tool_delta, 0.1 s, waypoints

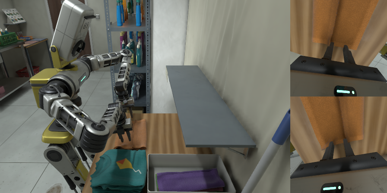R -110 673 832, 19 97 12, 98 -19 2, 31. L -113 671 1056, 18 98 -9, -98 18 -2, 31. Base. Camera 1559, 0 45 89, 100 1 0

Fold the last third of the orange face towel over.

R501489494509501501500 L502513496491501498500 B500500500
